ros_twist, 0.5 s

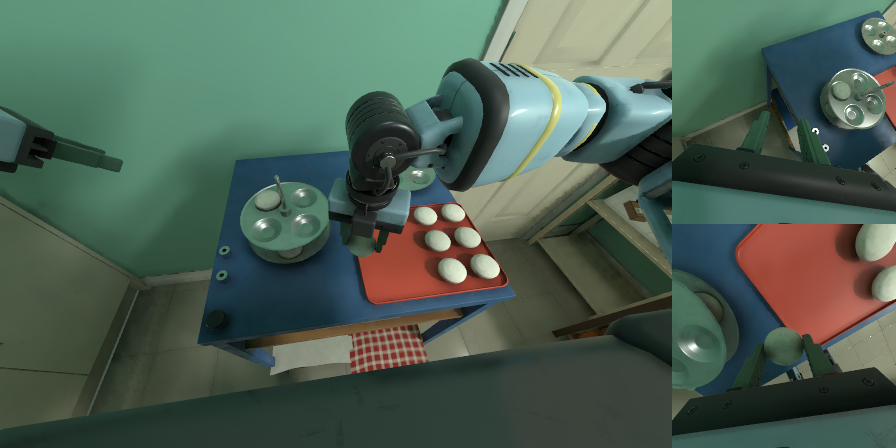R 422 -87 903, 0 -1 -100, -38 -92 1, 51. L 548 318 1029, 48 -36 -80, -60 -80 0, 40. Base. Camera 206 -10 1247, 60 -8 -79, -13 -99 0

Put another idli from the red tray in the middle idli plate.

right_twist: {linear: {x: 0.081, y: 0.218, z: 0.059}, angular: {x: 0.00, y: 0.00, z: 0.48}}
right_gripper: {position: 0.046}
left_twist: {linear: {x: 0.000, y: 0.000, z: 0.000}, angular: {x: 0.00, y: 0.00, z: 0.00}}
left_gripper: {position: 0.040}
cmd_vel: {linear: {x: 0.000, y: 0.000}, angular: {z: 0.000}}
